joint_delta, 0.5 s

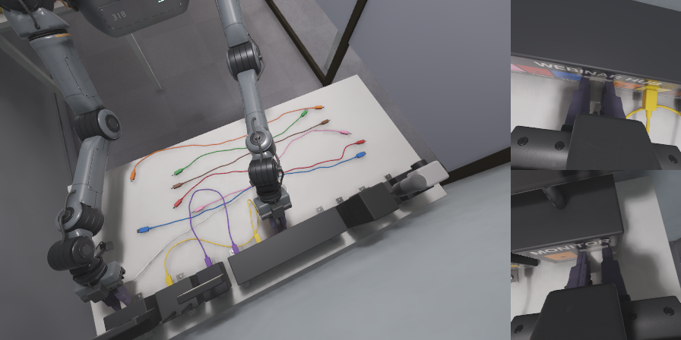R joints 40 4 24 63 -2 -62 -19, 750 -433 56, 66 -6 -75, -9 -100 1, 18. L joints 51 -6 -24 44 -5 -56 25, 792 52 57, 64 -7 -77, -9 -100 1, 18. Torso joints 367. Base. Camera 821 -61 794, -29 18 -94, 50 87 2

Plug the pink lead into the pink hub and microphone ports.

R500500502502499495500515 L498500500504499495500515 B500500500
